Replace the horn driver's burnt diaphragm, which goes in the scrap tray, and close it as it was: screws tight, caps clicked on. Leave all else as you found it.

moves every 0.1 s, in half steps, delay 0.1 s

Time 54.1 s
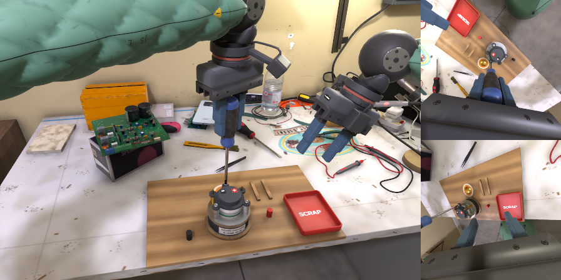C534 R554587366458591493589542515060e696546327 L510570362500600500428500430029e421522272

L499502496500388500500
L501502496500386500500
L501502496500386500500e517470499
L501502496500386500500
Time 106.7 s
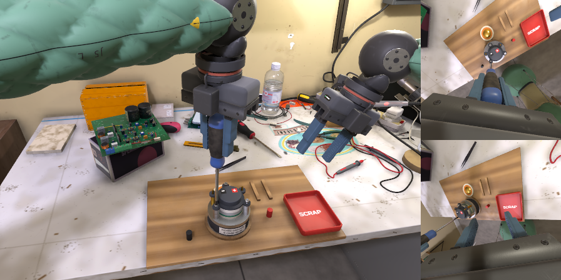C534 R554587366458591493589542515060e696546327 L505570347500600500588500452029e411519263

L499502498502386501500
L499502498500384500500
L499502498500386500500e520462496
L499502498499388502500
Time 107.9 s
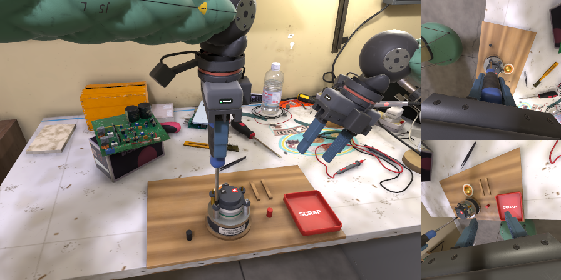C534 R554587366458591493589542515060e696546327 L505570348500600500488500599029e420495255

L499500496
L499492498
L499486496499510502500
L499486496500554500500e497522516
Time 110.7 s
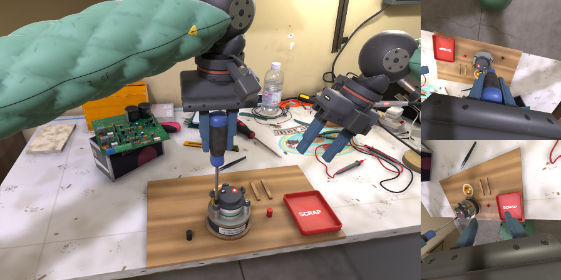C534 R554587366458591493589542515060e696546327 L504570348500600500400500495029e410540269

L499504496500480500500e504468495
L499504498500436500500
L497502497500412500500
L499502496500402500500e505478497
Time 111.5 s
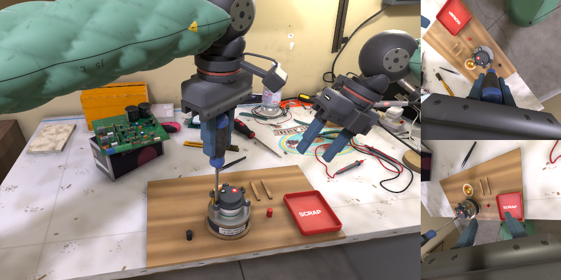C534 R554587366458591493589542515060e696546327 L504570348500600500439500421029e410528265

L499502496500386500500
L501502496500386500500
L501502496500384500500e513468498
L501502496500384500500
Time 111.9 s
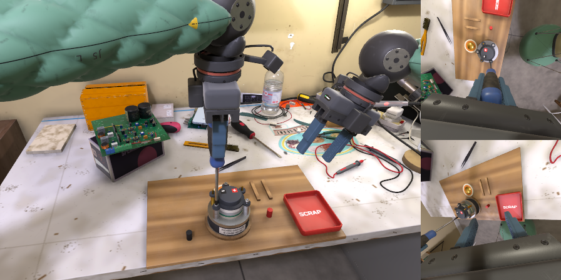C534 R554587366458591493589542515060e696546327 L504570347500600500519500402029e411521263

L501502496500386500500
L501502496500388500500e518468497
L501502498500386500500
L501502498500386500500
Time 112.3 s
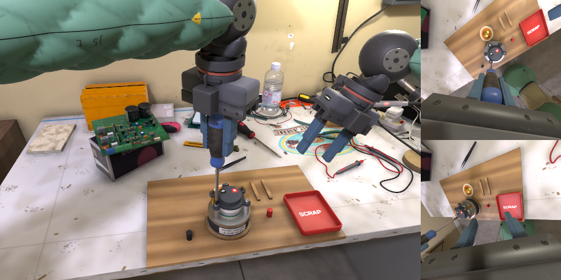C534 R554587366458591493589542515060e696546327 L505570347500600500587500450029e413512260

L501502498500388500500e521464498
L499502498500388500500
L499502498500386500500
L499502498499386502500e531456495
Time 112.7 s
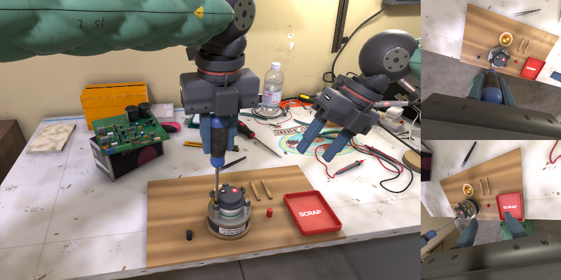C534 R554587366458591493589542515060e696546327 L505570348501600500594500533029e416502257

L499502498499384502500
L499502496499382502500
L499502496499380502500
L499502496499398502500e543456496
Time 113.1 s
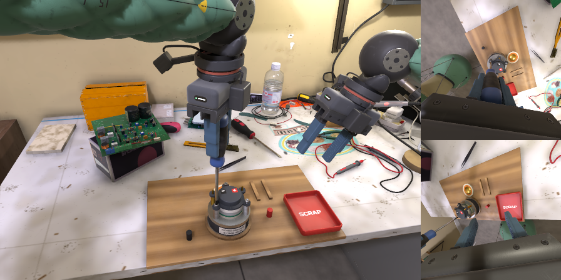C534 R554587366458591493589542515060e696546327 L505570348501600500535500594029e422491254

L499502498499440502500
L499502498499480502500
hold
hold
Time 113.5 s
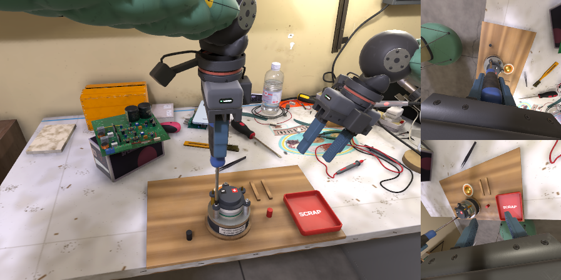C534 R554587366458591493589542515060e695546327 L505570348500600500488500599029e427484252

L497494495
L499486496499508502500
L501486496499550502500
L504492495499594502500
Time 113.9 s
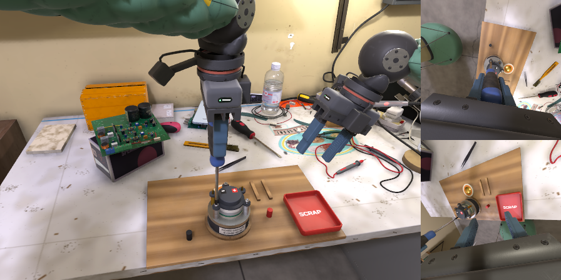C534 R554587366458591493589542515060e695546327 L505569348500600500490500600029e427484251

L499498496500612500500
L499498496501616498500e471562527
L499496496501616498500
L499496496500614500500
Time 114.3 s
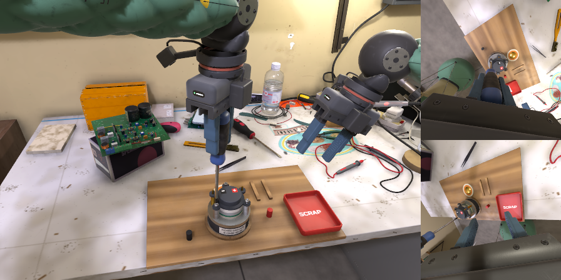C534 R554587366458591493589542515060e695546327 L505569347500600500563500578029e420494255

L499496496500612500500
L499498496500614500500e485554523
L497498497500612500500
L497498497500614500500
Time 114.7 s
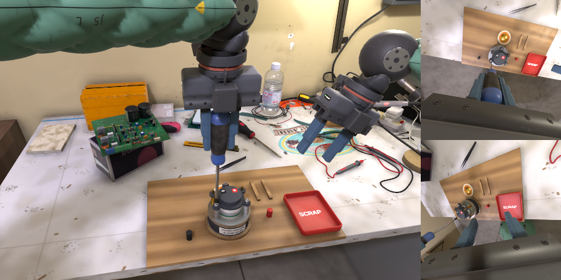C534 R554587366458591493589542515060e696546327 L505569347500600500600500503029e415505258

L497498497500612500500e491550522
L499498498500610500500
L499496498500612500500
L498498499500614500500e496548520
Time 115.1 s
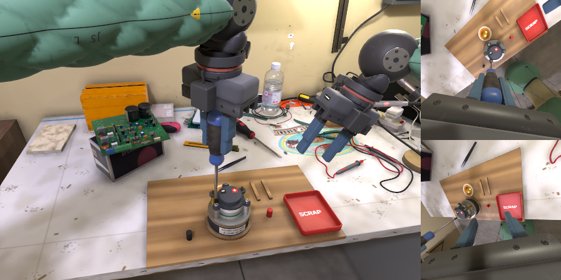C534 R554587366458591493589542515060e696546327 L504569347500600500568500427029e412515261

L498498499498614499500
L499498498498612499500
L501496498500610500500e501538517
L500498500500614500500
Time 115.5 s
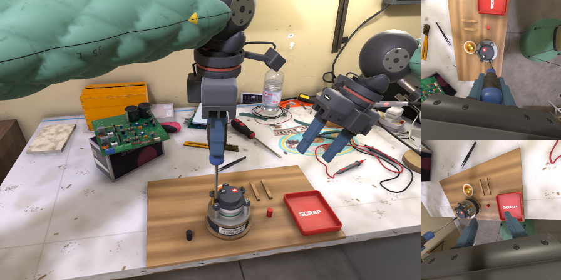C534 R554587366458591493589542515060e696546327 L504569347500600500490500401029e410524264

L501496498500612500500
L501500498500610500500e502538515
L501500498500606500500
L501502498500610500500
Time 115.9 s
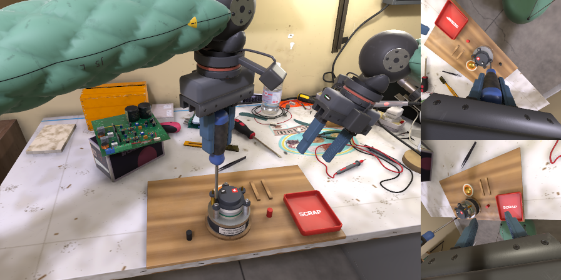C534 R554587366458591493589542515060e696546327 L504569348500600500419500442029e409530266

L502504499500604500500
L501506498500566500500e507522512
L501504498500514500500
L499504498500458500500
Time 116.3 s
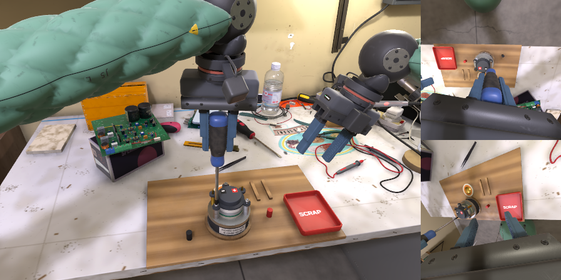C534 R554587366458591493589542515060e696546327 L505570348500600500400500507029e410536268

L499504496500414500500
L497502495500394500500
L497502495500390500500e505478497
L499502496500392500500
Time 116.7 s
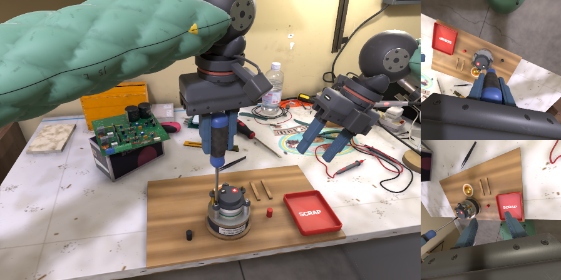C534 R554587366458591493589542515060e696546327 L504570348500600500410500457029e409533267

L499502496500392500500
L499502496500390500500e509476498
L499502496500388500500
L501502496500386500500
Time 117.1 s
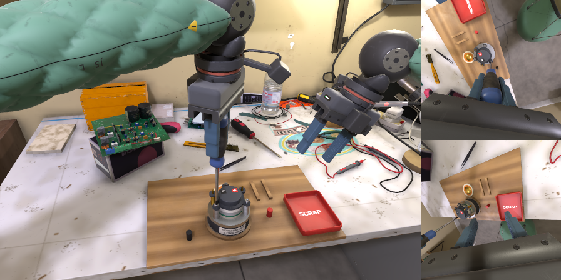C534 R554587366458591493589542515060e696546327 L504570347500600500469500405029e410526264

L501502496500386500500e511470497
L501502496500386500500
L499502496500384500500
L499502498500386500500e515470498
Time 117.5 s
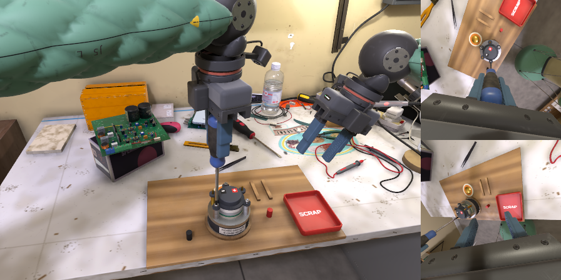C534 R554587366458591493589542515060e696546327 L505570347500600500551500414029e411518262

L501502498500386500500
L501502498500384500500e520464497
L501502498500388500500
L499502498500386500500
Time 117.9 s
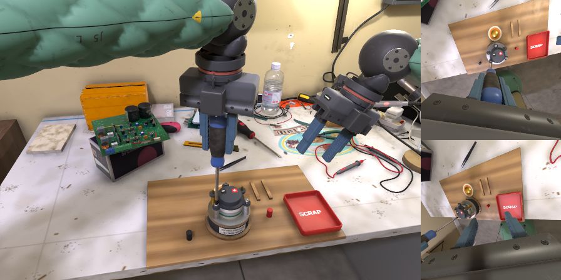C534 R554587366458591493589542515060e696546327 L505570347500600500600500492029e414508259

L499502498499384502500e526456495
L499502498499386502500
L499502498501384502500
L499502498501386502500
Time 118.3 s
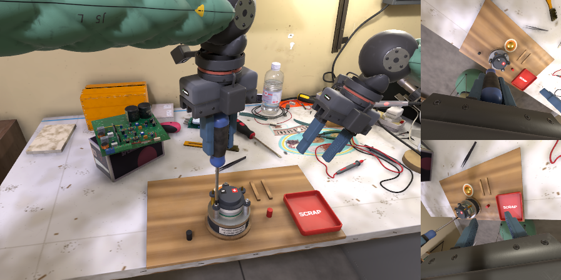C534 R554587366458591493589542515060e696546327 L505570348500600500578500562029e418500257

L497502497500382500500e535454494
L497502497500380500500
L499502498499414502500
L499502498499462502500
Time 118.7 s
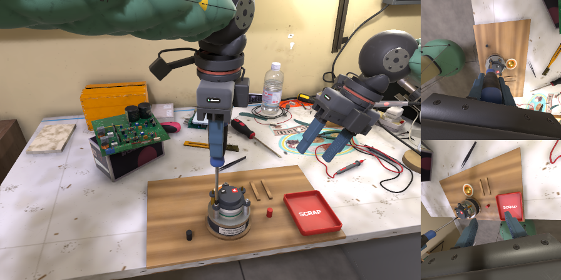C534 R554587366458591493589542515060e696546327 L505570348501600500504500600029e423489253

hold
hold
L497494495
L499486496499508502500
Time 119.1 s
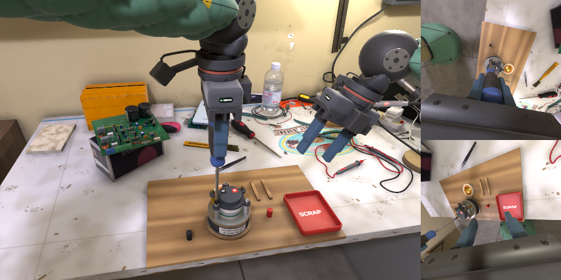C534 R554587366458591493589542515060e695545327 L505570348501600500488500599029e425486253

L501486496499550502500
L504490495500594500500
L499498496500612500500
L497498495500614500500e478556525
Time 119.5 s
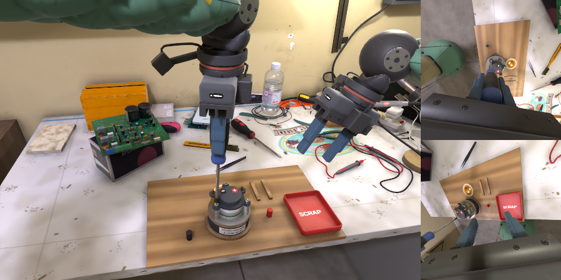C534 R554587366458591493589542515060e696546327 L505568347500600500526501597029e422491254

L499498496500614500500
L499496496500612500500
L499498496500610500500
L497498495501612498500e485554523
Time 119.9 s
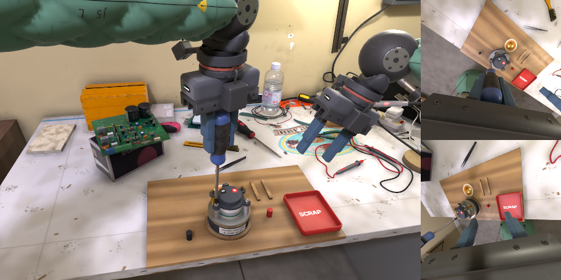C534 R554587366458591493589542515060e696546327 L505568347499600500590501544029e417502257

L497498497501612498500
L497496497500612500500
L499498498500614500500e494550521
L499498498500612500500
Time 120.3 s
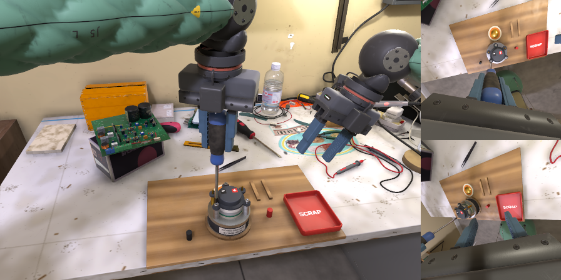C534 R554587366458591493589542515060e696546327 L504568347500600500592500461029e412512260

L499498498500612500500
L498498499500614500500e498546520
L498496499500612500500
L499496498500612500500
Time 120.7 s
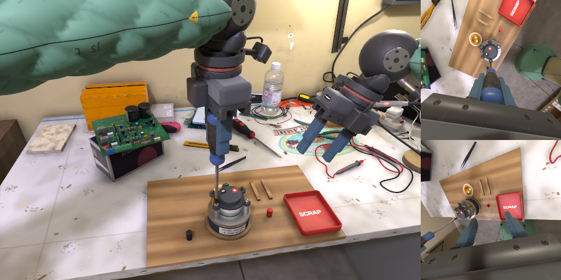C534 R554587366458591493589542515060e696546327 L504569347500600500531500405029e410521263

L499498498500614500500e503542520
L500498500500610500500
L500498500500612500500
L501498498500608500500e509534519
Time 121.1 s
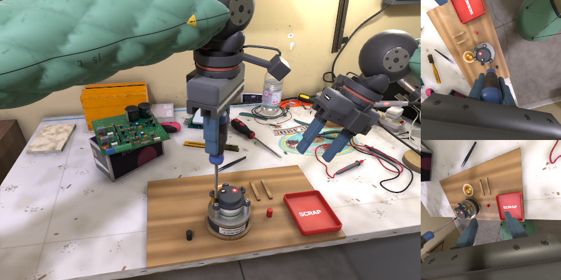C534 R554587366458591493589542515060e696546327 L504569348500600500449500414029e409528265

L501500498500608500500
L502502499500608500500
L502504499500602500500e509532517
L501504496500568500500
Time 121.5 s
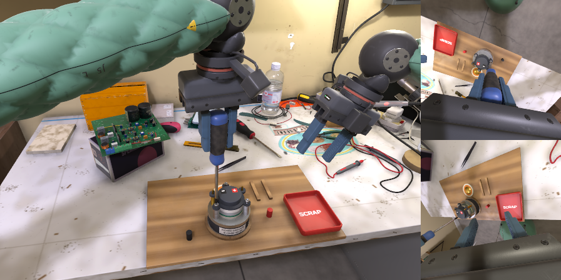C534 R554587366458591493589542515060e696546327 L504569348500600500402500479029e409535267

L499504496500520500500
L499504496500462500500
L499504498500416500500
L499502498500396500500
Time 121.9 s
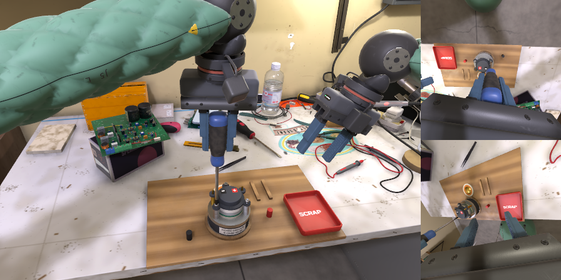C534 R554587366458591493589542515060e696546327 L505570348500600500400500496029e409536268

L497502495500392500500e503480497
L497502495500392500500
L499502496500390500500
L499502496500390500500e509474498
